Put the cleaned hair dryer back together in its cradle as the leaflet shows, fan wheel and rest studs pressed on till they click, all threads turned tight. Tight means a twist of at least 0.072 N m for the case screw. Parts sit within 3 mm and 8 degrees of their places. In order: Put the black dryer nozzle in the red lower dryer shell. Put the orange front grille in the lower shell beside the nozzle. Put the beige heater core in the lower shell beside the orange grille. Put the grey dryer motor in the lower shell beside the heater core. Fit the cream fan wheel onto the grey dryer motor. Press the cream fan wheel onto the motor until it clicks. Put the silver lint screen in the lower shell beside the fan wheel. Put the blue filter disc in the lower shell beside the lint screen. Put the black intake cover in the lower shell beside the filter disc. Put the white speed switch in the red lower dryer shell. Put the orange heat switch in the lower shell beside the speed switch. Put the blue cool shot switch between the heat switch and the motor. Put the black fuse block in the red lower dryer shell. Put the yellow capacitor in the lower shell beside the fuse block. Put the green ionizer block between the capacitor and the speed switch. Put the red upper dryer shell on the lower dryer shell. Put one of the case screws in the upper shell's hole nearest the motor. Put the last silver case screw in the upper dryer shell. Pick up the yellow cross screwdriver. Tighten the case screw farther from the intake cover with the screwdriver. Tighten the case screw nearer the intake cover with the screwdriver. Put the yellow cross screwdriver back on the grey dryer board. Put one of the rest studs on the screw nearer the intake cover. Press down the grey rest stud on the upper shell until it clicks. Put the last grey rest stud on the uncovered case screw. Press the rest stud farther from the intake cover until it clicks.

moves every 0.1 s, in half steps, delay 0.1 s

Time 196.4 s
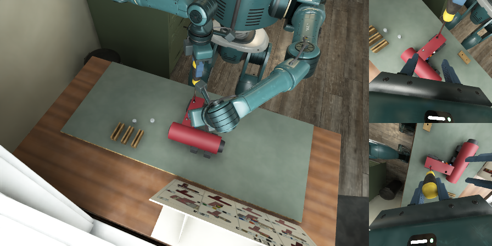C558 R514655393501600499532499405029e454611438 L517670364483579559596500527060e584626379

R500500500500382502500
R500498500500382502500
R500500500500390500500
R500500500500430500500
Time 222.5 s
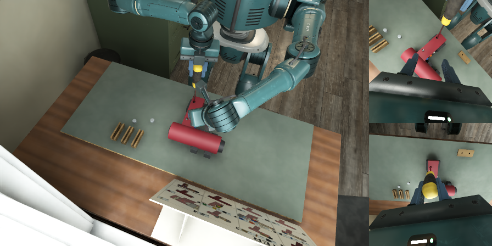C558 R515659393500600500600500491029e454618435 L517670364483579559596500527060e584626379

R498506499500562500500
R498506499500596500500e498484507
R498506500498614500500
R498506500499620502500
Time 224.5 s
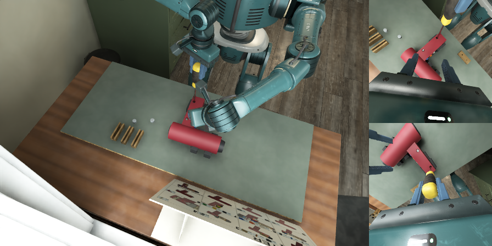C558 R514659393498600499438500578028e457599441 L517670364483579559596500527060e584626379

R500504498500618500500e515470509
R500504498500610500500
R500504498498572500500
R500504498498528500500
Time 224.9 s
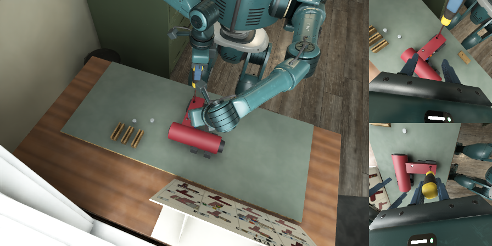C558 R514659393498600500512501599028e459593443 L517670364483579559596500527060e584626379

hold
hold
R500504498500490502500
R500502498500482500500
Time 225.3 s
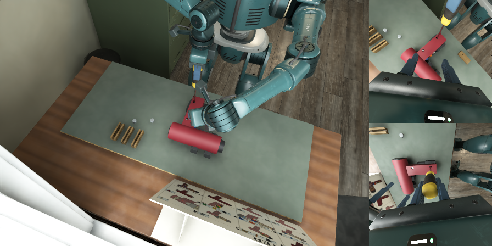C558 R514659393498600500517501598028e460593443 L517670364483579559596500527060e584626379

R500496500498486500500
R500486500
R500478500
R502478500500498500500
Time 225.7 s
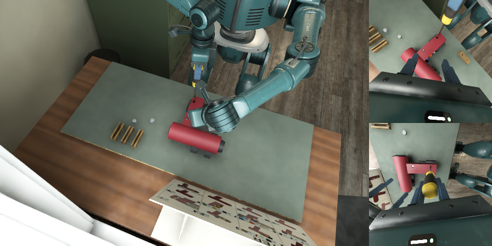C558 R514657393498600499510501600028e460593443 L517670364483579559596500527060e584626379

R502486500502490500500
R500494500500474500500
R500500502500438500500
R500502502500402500500
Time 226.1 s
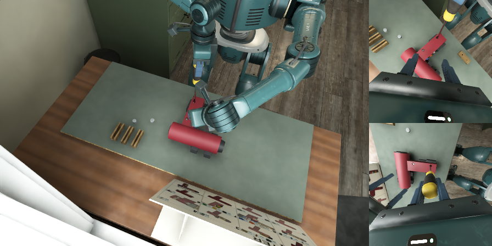C558 R514655393498600499495501600028e460592443 L517670364483579559596500527060e584626379

R500500502500386500500
R499500502500380502500
R499500502500378502500e490522494
R498500500500382500500
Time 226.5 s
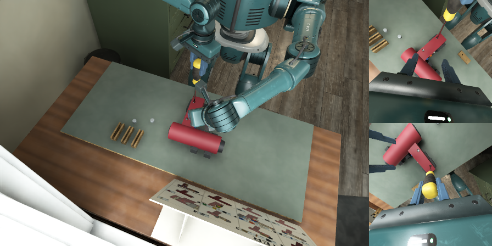C558 R515655393498600499423499564028e457598442 L517670364483579559596500527060e584626379

R498500500500380500500
R498500500500382500500
R498500500500378500500
R500500498500380500500e496520493
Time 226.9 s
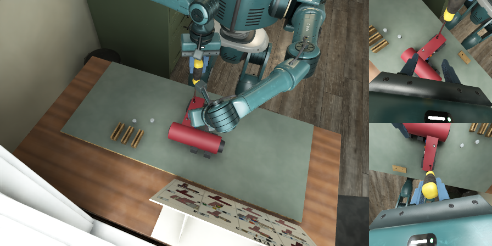C558 R514655393499600498402499482028e455604440 L517670364483579559596500527060e584626379

R500500498500380500500
R500500498500382500500
R498500499500378500500
R498500499500388500500
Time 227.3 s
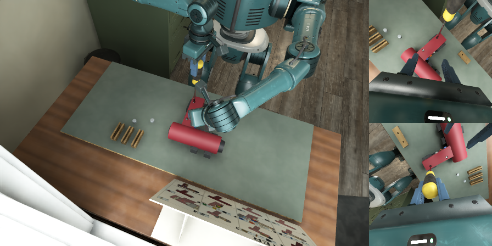C558 R514655393500600499451499413028e454609439 L517670364483579559596500527060e584626379

R500500500500430502500
R500500500500472502500
hold
hold
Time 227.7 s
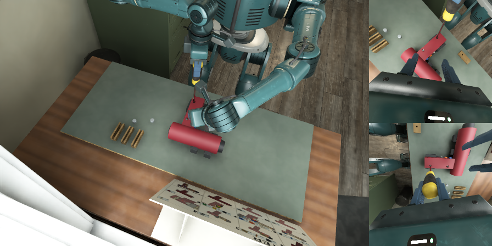C558 R514655393500600499493499400028e454612437 L517670364483579559596500527060e584626379

hold
R500510500
R502518501e497500503
R500522502501500498500
R500520500500504498500
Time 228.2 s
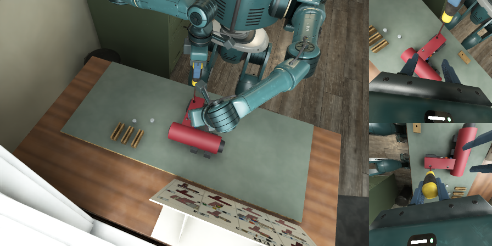C558 R514657393500600499493499400028e454612437 L517670364483579559596500527060e584626379

R500514498500518500500
R500506500500540500500
R500506500500574500500
R500506500500596500500
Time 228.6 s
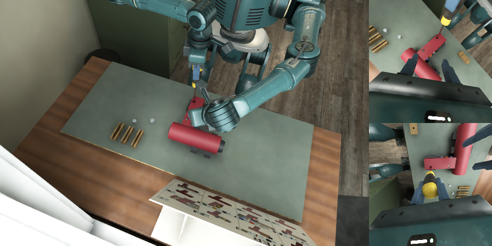C558 R514659393501600499479499402028e453612438 L517670364483579559596500527060e584626379

R500506500500570500500
R500506500500530500500
hold
hold
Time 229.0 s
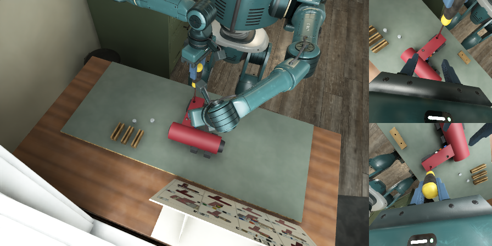C558 R514659393500600499437499422028e453611438 L517670364483579559596500527060e584626379

R500506500500518500500
R500506500500542500500
R500506502500576500500
R500506502500598500500e504476507
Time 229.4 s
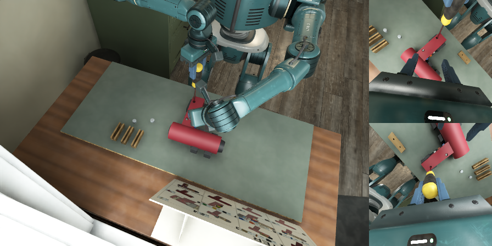C558 R514659393500600499427499432028e453610439 L517670364483579559596500527060e584626379

R500506500500572500500
R500506500500530502500
hold
hold
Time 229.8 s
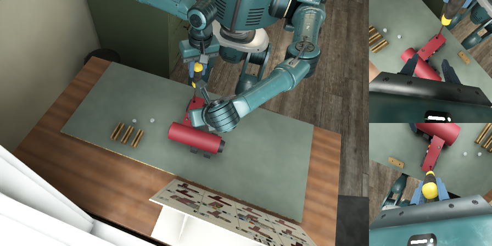C558 R514659393500600498404499471028e454607440 L517670364483579559596500527060e584626379

R498506500500490500500
R498504499500478500500
R500490500500482500500
R500476498500490502500
